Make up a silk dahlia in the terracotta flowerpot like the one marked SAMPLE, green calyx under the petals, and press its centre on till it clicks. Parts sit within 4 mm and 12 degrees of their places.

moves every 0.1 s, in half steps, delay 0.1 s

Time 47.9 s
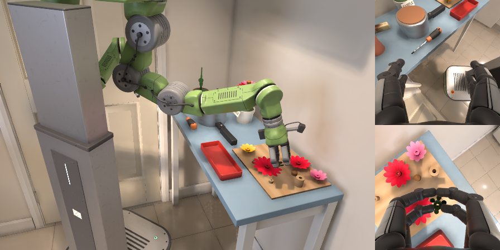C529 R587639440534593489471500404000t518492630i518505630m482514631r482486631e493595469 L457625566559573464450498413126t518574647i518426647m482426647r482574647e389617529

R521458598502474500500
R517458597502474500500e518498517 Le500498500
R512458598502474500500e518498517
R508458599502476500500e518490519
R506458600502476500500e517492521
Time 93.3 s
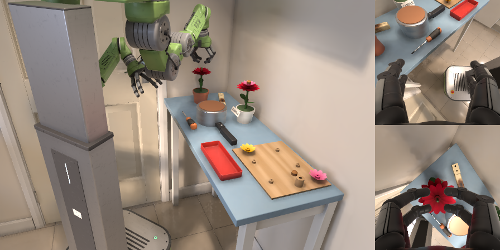C529 R525606617508598517594498465028t518478634i518522634m482522634r482478634e494565536 L457625566559573464450498413126t518574647i518426647m482426647r482574647e388615528

Rt500462507i500538506m500538507r500462507
Rt500472499i500526499m500526499r500474499
Rt500488498
hold
hold
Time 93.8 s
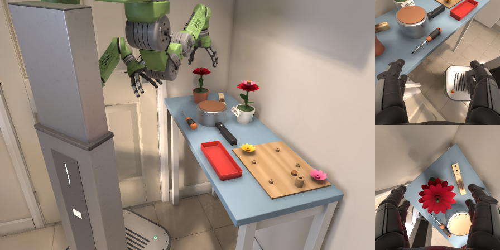C529 R525606617508598517594498465126t518428647i518572647m482572647r482428647e494565536 L457625566559573464450498413126t518574647i518426647m482426647r482574647e388615528

R510486484500504500500t500507500i500497500m500497500r500503500
R523474467500508500500t500513500i500491500m500491500r500509500
R535474449500518502500i500489500m500488500r500512500
R547480436498526501500t500509500i500489500m500489500r500511500
R556486425498532501500t500506500i500490500m500489500r500511500
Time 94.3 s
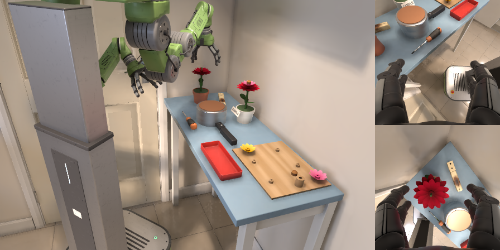C529 R529602611509598516591498459112t518437647i518565647m482565647r482435647e496564533 L457625566559573464450498413126t518574647i518426647m482426647r482574647e388615528

R562492419498536501500t500505500i500489500m500489500r500511500e520504460
R563496413498536501500t500504500i500489500m500489500r500511500e520506460
R563494413496534501500t500505500i500489500m500489500r500511500e520502460
R564494411496534501500t500507500i500489500m500488500r500511500e520498460
R562496410498534501500t500508500i500489500m500489500r500511500e518500459
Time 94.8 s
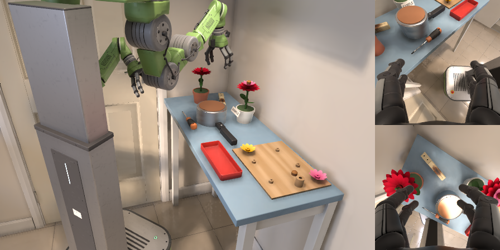C529 R545599590512599512574499433088t518445647i518549647m482549647r482451647e500565521 L457625566559573464450498413126t518574647i518426647m482426647r482574647e388615528

R560496410497534503500t500508500i500496500m500495500r500504500
R558496409497534503500t500508500i500495500m500496500r500505500
R556496409498534501500t500509500e519504466
R556498409498534501500t500500499i500493499m500493499r500507499e520510468
R556498409498534501500t500514498i500475495m500475495r500525495e518502468
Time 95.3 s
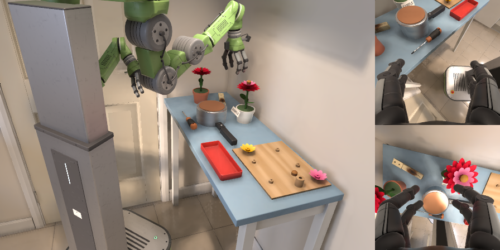C529 R563599563513599506547500412064t518459647i518539647m482539647r482461647e506566508 L457626566559573464450498413126t518574647i518426647m482426647r482574647e389615528

R554498408498534501500t500501500i500498500m500498500r500502500e517496467
R552500410498534501500t500502500i500505501m500506501r500494501e518498469
R549502413500534502500i500513502e519498472
R548506415500532502500e519502472
R546514417498526500500
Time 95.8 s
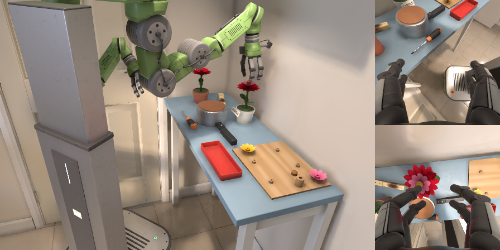C529 R576599542512599502520500402057t518462647i518535647m482535647r482465647e510565500 L457625566559573464450498413126t518574647i518426647m482426647r482574647e388615528

R543524418498526500500
R539530417500528502500
R540536415500530502500
R541540411500532500500
R541540411500532500500
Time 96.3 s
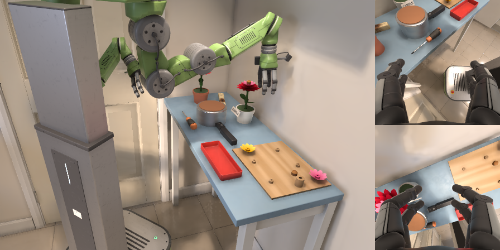C529 R588606519510600499493499400060t518462646i518538647m482538647r482462647e515568492 L457625566559573464450498413126t518574647i518426647m482426647r482574647e389615528

R538540413500530500500
R539540411500530500500
R539540411500530500500
R537540410500532500500
R537538410500532500500
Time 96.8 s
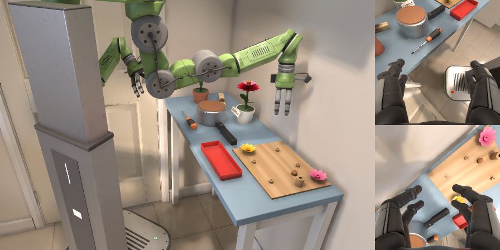C529 R600618495507600497465500406060t518462646i518538647m482538647r482462647e521572484 L458625566559573464450498413126t518574647i518426647m482426647r482574647e389615528

R535538410500532500500e533516467 Le500498500
R535538410500530500500
R535540410500528498500
R535540410500526498500
R533540409500524498500
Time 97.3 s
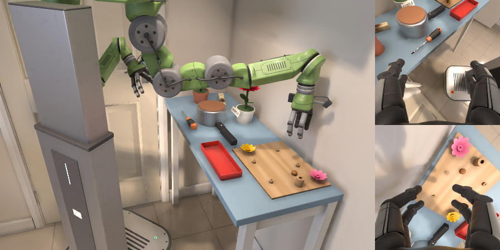C529 R610629471504600496440500420060t518462646i518538647m482538647r482462647e530574474 L458625566559573464450498413126t518574647i518426647m482426647r482574647e388615528

R533538409500522498500e537506458 Le500498500
R534536414499522498500
R533534420498522500500
R528528437500518500500
R523518456500512500500t500497500
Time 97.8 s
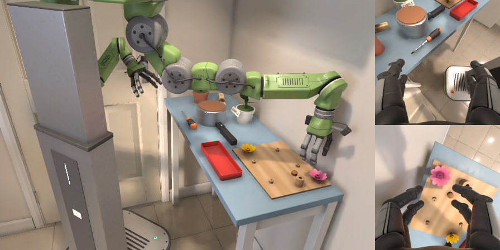C529 R618640447503600496425500434058t518464647i518538647m482538647r482462647e540574463 L457625566559573464450498413126t518574647i518426647m482426647r482574647e388615528

R516508479
Rt500495500
hold
hold
Rt500495500
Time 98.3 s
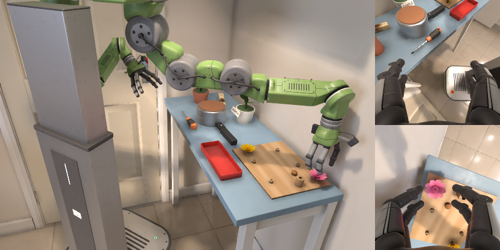C529 R620643440504600496422501438058t518464647i518538647m482538647r482462647e543573459 L457625566559573464450498413126t518574647i518426647m482426647r482574647e388615528

Rt500494499
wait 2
R510512509
R512528509500504502500
R512542511t500494500
R512546511
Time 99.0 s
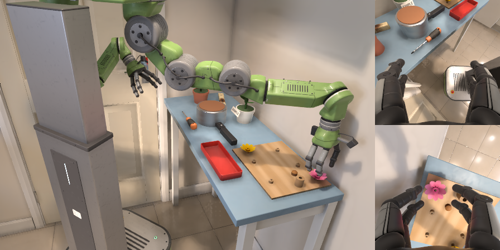C529 R620645440506600496421502438059t518462647i518538647m482538647r482462647e543574459 L457625566559572464450498413126t518574647i518426647m482426647r482574647e388615528

R512538511
R511530513t500495499
hold
R509510515
hold
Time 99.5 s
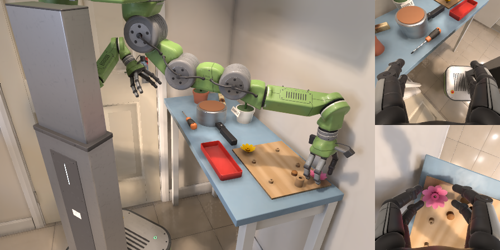C529 R620652439508600497421504439059t518463647i518538647m482538647r482462647e543577459 L456625565559572464450498413126t518574647i518426647m482426647r482574647e388615528

hold
R509492515
R509478515
R511460515
R511444515t500492499
